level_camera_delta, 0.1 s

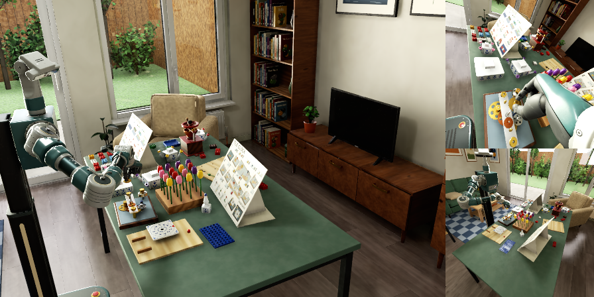R -482 826 1680, -26 96 11, 28 -4 96, 1, tips 15 34 125, 16 56 126, 7 44 68, -10 42 60, -21 40 55. Base. Camera 1787, -1 38 92, 100 4 0

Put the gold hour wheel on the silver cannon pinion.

R498537500500500500499t501505499i501494498m500500500r500500500l500500500 B500500500
